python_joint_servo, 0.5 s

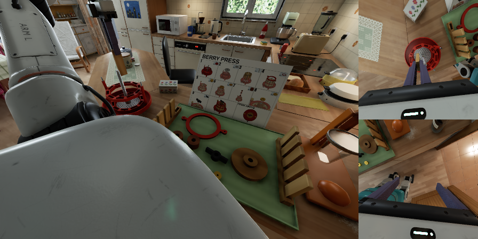R joints -12 130 47 106 137 -102 43, 330 -280 347, 0 0 -100, 0 -100 0, 128. L joints 16 120 -23 47 -65 106 -37, 200 742 304, 1 -1 -100, 22 -98 1, 11. Torso joints 398. Base. Head 58 44. Camera 114 70 471, 38 61 -70, 85 -53 0
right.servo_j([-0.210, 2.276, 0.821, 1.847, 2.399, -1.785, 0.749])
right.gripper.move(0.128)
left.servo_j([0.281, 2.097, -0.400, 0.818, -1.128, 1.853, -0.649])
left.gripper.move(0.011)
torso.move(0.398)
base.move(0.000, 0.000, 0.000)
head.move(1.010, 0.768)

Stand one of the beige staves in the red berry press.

left.servo_j([0.172, 2.031, -0.380, 0.554, -1.168, 1.860, -0.935])
left.gripper.move(0.000)
head.move(1.008, 0.768)
